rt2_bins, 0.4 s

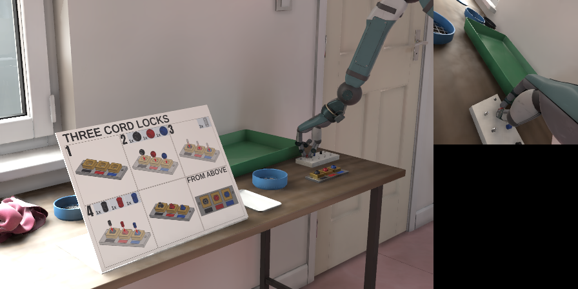R 600 -95 30, 3 0 -100, 98 -20 3, 0, tips 15 37 124, 16 57 125, 6 45 79. Base. Camera 551 1752 563, 18 -95 -27, -98 -18 0

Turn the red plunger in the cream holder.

0 128 128 128 128 128 128 243 128 122 129 128 134 129 128 128 128 128 128 128
